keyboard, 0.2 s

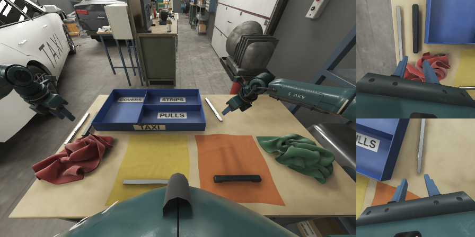R 248 423 477, -21 91 35, 85 -1 53, 44. L -472 380 389, 3 98 17, 98 1 -21, 40. Base. Head 0 45. Camera 528, 0 71 71, 100 0 0

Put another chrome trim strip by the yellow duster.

R> a8 f13 w30 i1 e5 j1 L> a34 f10 w17 i1 q7 l1
